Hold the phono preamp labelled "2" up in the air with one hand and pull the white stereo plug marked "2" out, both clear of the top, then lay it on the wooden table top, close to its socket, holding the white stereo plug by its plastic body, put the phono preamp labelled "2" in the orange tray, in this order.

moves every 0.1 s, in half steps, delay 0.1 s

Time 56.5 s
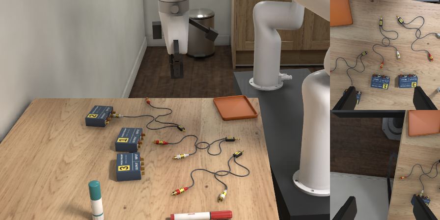C526 R493615659500600500503500400089e582555717 L498622560500600500503500400089e589558504

hold
R496502499500504500500 L498502502
R487506496498510498500 L497502504
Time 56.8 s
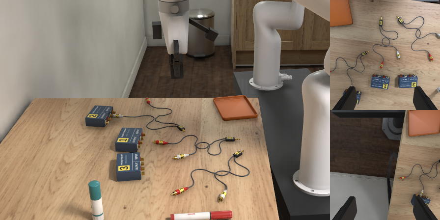C526 R492615659500600500502500400089e582555717 L498622560500600500503500400089e589558504

R476514489495520495500 L491506511500504502500
R466520482491532493500 L486510518500506504500
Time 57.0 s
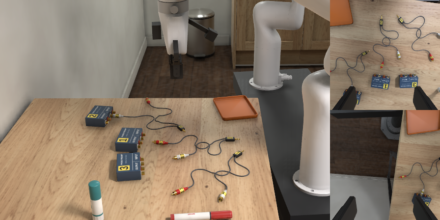C526 R490616658502600498495498400089e580554714 L497623561499600500502500400089e588557505

R459524477491536493500 L483514522500506504500
R455524479489538493500 L481514523501506506500
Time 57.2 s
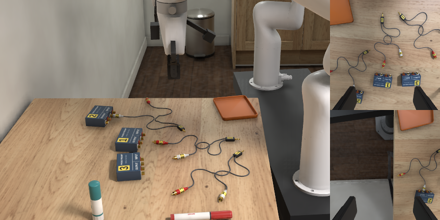C526 R486619655504600495482495402089e578553708 L495624564498600500500500400089e587557507

R455524477489538493500 L480512521501506506500
R457524477489540493500 L482514520501506506500
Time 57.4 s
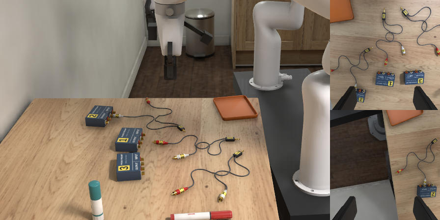C526 R481621653506599490468493405089e575553703 L493626566496600500498500400089e586556509

R457524477491540493500 L481514523501506506500
R457524477491538493500 L483512522501504506500
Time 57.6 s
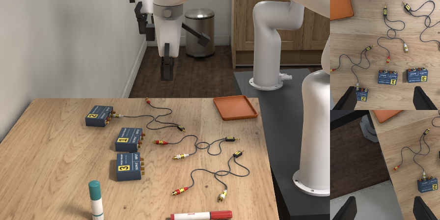C526 R477624650507599487455491411089e572553697 L491627568494600500496500400089e585556511

R457526475489538493500 L481512523500506504500
R459528477489538493500 L481512523500506504500
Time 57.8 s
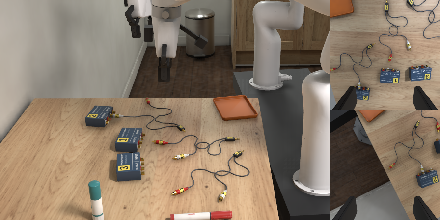C526 R472626647508598482443490419089e569554691 L489628570493600501494500400089e583555513

R457528477489538495500 L481514523501506506500
R459528475489538493500 L483512522503506506500
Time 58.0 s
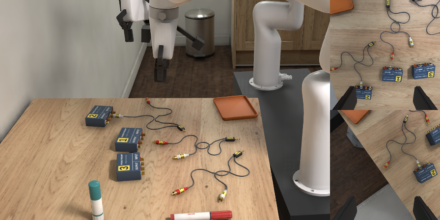C526 R468629645507597478432489428089e566555687 L487630573491600501491500400089e582554516

R460526473489538493500 L482514520503506506500
R461528475491538493500 L481514523501506506500
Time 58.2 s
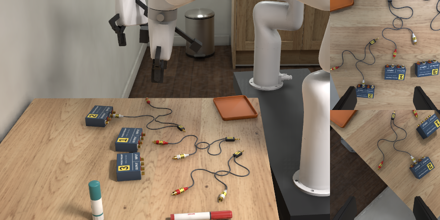C526 R463633642506596473420488441089e563556682 L485632576489599502489501401089e581554518

R461528475491538493500 L483514524501506506500
R460530473489538493500 L481512523501506506500
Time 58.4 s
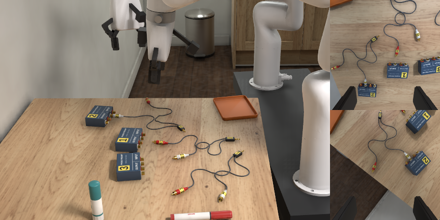C526 R460635639505595470414489450089e560558679 L484633578488599502487500401089e580554520

R462530472489538495500e478518466 L480512521501504506500
R464530472489540495500 L483512522500506504500
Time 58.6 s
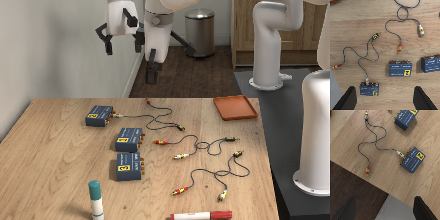C526 R455638637503594466408490463089e557560675 L481634580486599502485500401089e579553523

R466532472489540493500 L483514522500506504500
R464532472489538493500 L481512523501506506500
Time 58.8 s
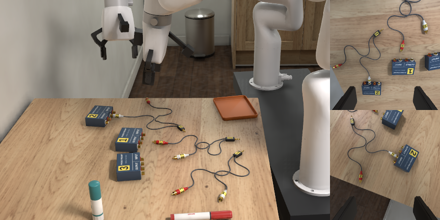C526 R452641634500593462403491478089e555562672 L480635582485599503483500401089e578553527

R466534470491538493500 L483514524501506506500
R470534467491538493500 L481512523503506506500
